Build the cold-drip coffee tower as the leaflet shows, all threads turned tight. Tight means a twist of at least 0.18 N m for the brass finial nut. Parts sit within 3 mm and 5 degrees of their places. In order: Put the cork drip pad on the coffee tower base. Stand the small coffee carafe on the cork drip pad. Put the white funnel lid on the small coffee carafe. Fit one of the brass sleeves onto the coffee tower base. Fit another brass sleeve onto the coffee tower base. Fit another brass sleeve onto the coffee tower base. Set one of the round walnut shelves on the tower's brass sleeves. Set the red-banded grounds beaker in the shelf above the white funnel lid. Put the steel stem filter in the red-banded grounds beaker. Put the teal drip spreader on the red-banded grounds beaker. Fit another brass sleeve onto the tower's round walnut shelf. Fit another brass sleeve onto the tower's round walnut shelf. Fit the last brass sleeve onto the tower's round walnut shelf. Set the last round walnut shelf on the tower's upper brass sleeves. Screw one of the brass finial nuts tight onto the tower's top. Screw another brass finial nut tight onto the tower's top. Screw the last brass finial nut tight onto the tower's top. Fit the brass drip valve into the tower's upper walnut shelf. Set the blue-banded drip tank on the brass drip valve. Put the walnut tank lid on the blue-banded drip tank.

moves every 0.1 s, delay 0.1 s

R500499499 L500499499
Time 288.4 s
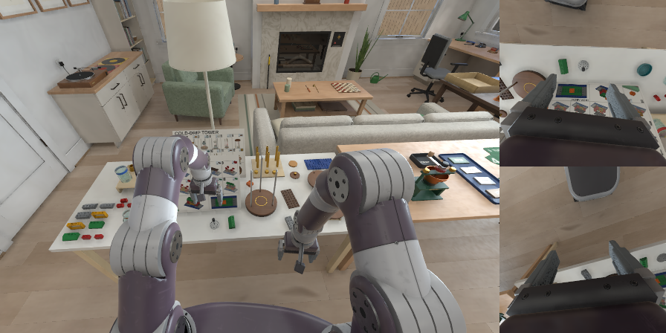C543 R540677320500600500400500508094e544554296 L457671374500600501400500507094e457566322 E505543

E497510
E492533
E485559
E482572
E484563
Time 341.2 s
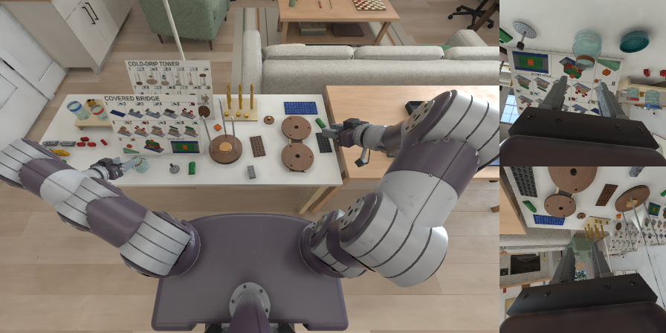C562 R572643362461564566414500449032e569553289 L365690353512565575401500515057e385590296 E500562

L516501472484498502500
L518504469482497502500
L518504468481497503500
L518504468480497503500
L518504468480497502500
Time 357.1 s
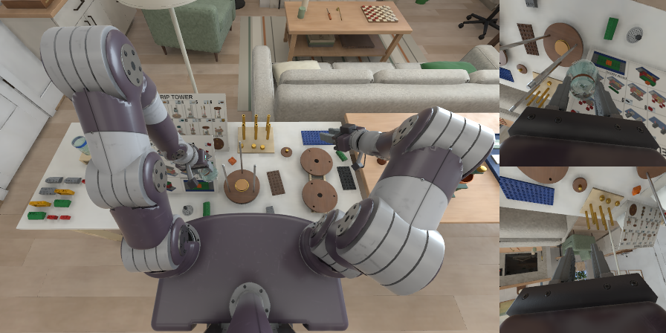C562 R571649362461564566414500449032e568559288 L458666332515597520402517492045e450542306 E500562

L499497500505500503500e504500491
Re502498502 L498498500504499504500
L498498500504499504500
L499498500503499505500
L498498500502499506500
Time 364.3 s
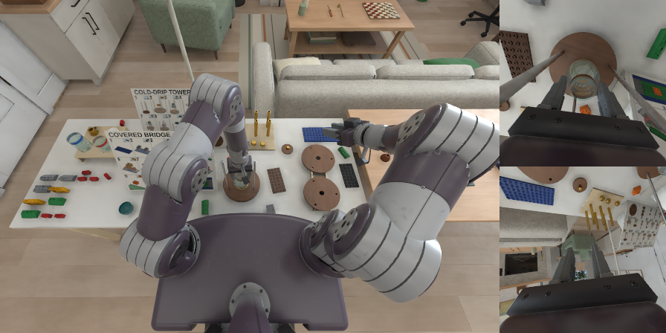C562 R571642362461564566414500449032e566555285 L491698341500600500401500488059e483574324 E500562

L499460499
L499453500
L499450499
L498452499
L494461501
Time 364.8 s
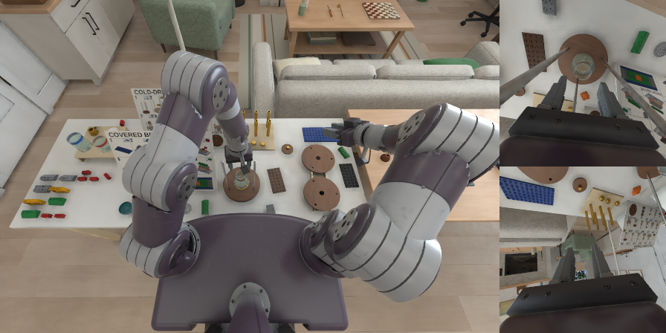C562 R571642362461564566414500449032e566555285 L491672341501600500401501488059e477553312 E500562

L487472504
L473481509500501500500
L460486512500502500500
L452488515500502500500
L449488515500502501500
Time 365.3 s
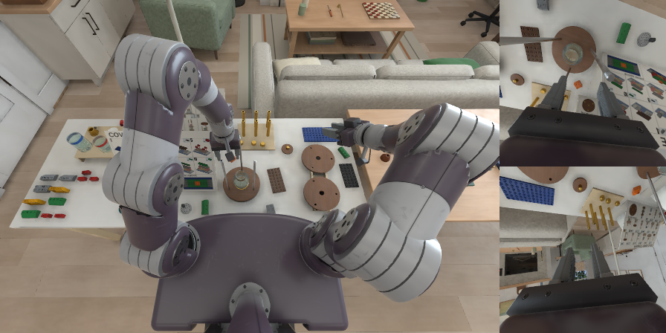C562 R571642362461564566414500449032e566555285 L478662345501600500401501490059e469547309 E500562

L448488516500502501500
L449488516500502501500
L449488516500502501500
L449488517500502501500
L448488517500503501500
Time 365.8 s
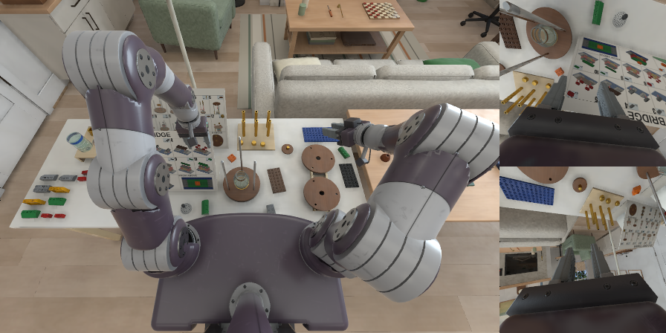C562 R571642362461564566414500449032e566555285 L451656354501600500400501493059e453545309 E500562

L448488517
L448488516501502501500
L449488516501502501500
L456489514500502501500
L466492511
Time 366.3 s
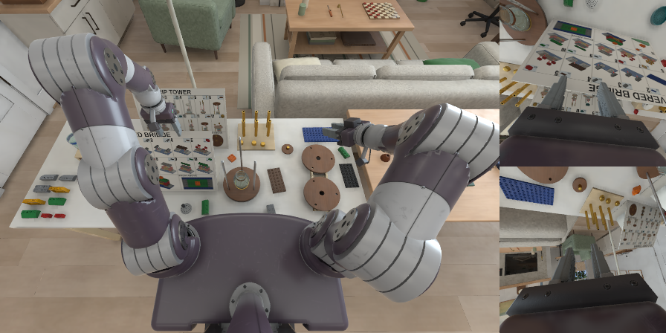C562 R571642362461564566414500449032e566555285 L424650362501600500400501497059e440548311 E500562

L480496506500501501500
hold
hold
hold
hold
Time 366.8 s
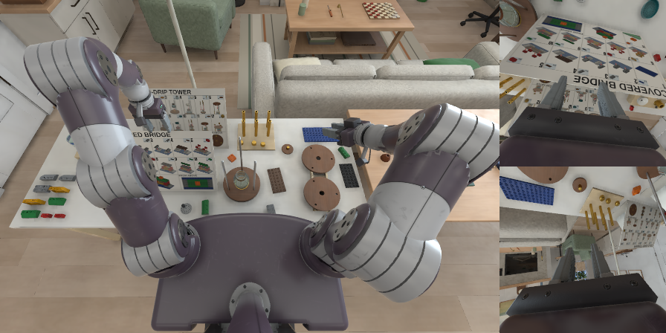C562 R571642362461564566414500449032e566555285 L417648365500600500400500499059e435550312 E500562

L500498499
R500494499e501494501 L500494499e500495500
R500488499e501487501 L500488499e499488501
R500484499e501484501 L500484499e499485501
R500487499e501487501 L500487499e500489501
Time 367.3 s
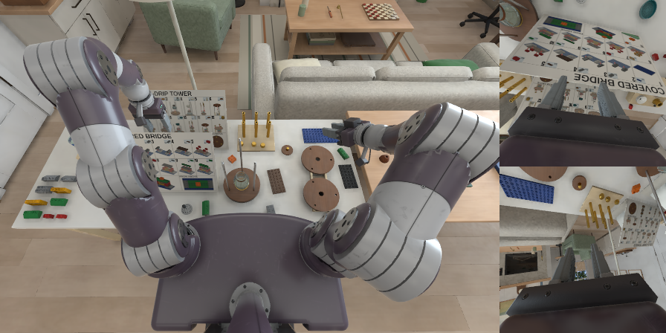C562 R571642362461564566414500449032e566556285 L417648365500600500400500499059e436551312 E500562

R500494499 Le500495500
hold
R500499499 L500499499
hold
hold
